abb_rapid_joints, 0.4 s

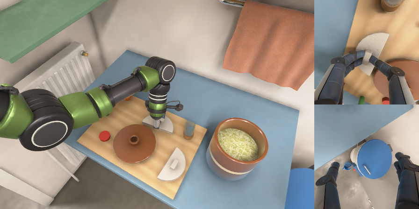R joints 17 34 50 11 -103 -17, 667 -323 98, 42 25 -87, 91 -13 40, 126, tips 0 -75 146, 12 74 147, -12 74 147. L joints 2 20 65 17 -107 39, 571 220 49, 17 13 -98, -76 -61 -21, 10, tips 0 13 144, 12 -12 146, -12 -17 146. Torso joints 786. Camera 294 -114 696, 38 48 -79, 77 -64 -2
T_ROB_R: MoveAbsJ [16.8,34.1,49.6,11.1,-102.8,-17.5], vmax, fine, tool0;
T_ROB_R: g_MoveTo 126.1;
T_ROB_R: Set_thumb [0.0,-74.9,145.6];
T_ROB_R: Set_index [11.5,73.7,146.7];
T_ROB_R: Set_middle [-11.5,73.7,146.7];
T_ROB_L: MoveAbsJ [1.7,20.5,64.7,17.4,-107.1,38.7], vmax, fine, tool0;
T_ROB_L: g_MoveTo 10.3;
T_ROB_L: Set_thumb [0.0,13.3,144.0];
T_ROB_L: Set_index [11.5,-11.6,146.3];
T_ROB_L: Set_middle [-11.5,-16.7,145.7];
Set_torso [785.9];

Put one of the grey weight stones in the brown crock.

T_ROB_R: Set_thumb [0.0,-74.8,145.6];
T_ROB_R: Set_index [11.5,73.6,146.8];
T_ROB_R: Set_middle [-11.5,73.6,146.8];
T_ROB_L: MoveAbsJ [1.6,20.3,66.6,17.9,-108.4,40.3], vmax, fine, tool0;
T_ROB_L: g_MoveTo 0.1;
T_ROB_L: Set_thumb [0.0,-15.7,127.0];
T_ROB_L: Set_index [11.5,13.4,132.3];
T_ROB_L: Set_middle [-11.5,7.2,134.7];
